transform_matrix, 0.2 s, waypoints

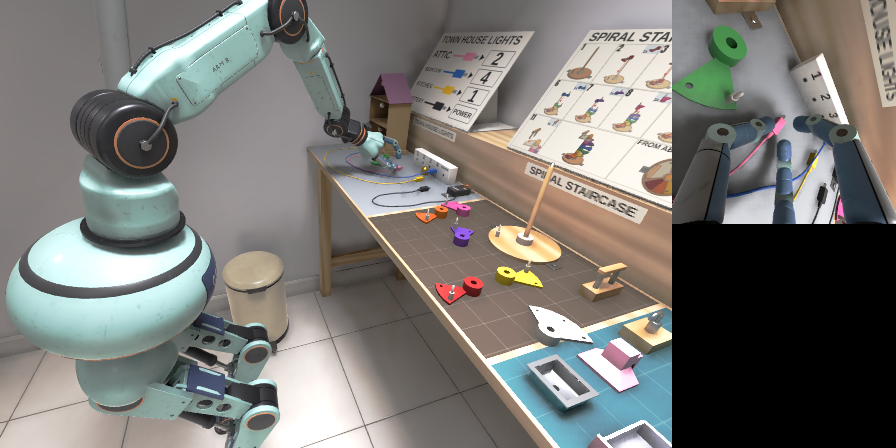R 635 324 34, 81 2 -58, 31 -86 41, 26, tips 0 -21 146, 18 10 147, -18 11 147. Base. Camera 131 -600 391, 27 82 -51, 95 -30 1
matrix: 0.491 0.309 0.814 0.635 0.513 -0.858 0.017 0.324 0.704 0.409 -0.580 0.034; gripper: 0.026; thumb: 0.000 -0.021 0.146; index: 0.018 0.010 0.147; middle: -0.018 0.011 0.147
base: 0.000 0.000 0.000

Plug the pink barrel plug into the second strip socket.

matrix: 0.489 0.311 0.815 0.644 0.513 -0.858 0.019 0.324 0.705 0.409 -0.579 0.024; gripper: 0.025; index: 0.018 0.010 0.146
